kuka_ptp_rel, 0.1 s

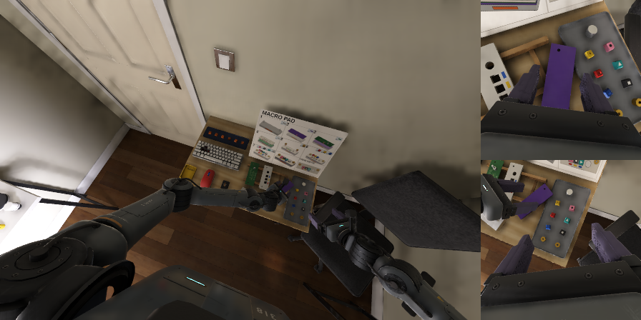R joints 0 82 -48 126 -12 -25 -113, 361 -300 187, 51 30 -81, 51 -86 1, 94. L joints 32 6 -88 73 3 -46 -120, 446 -137 55, 55 -34 -76, -53 -85 0, 66. Torso joints 635. Base. Camera 213 19 902, 34 12 -93, 34 -94 0

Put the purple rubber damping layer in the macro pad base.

L: PTP_REL {A1 -0.07, A2 -0.70, A3 -0.26, A4 -1.75, A5 0.22, A6 1.05, A7 0.08}
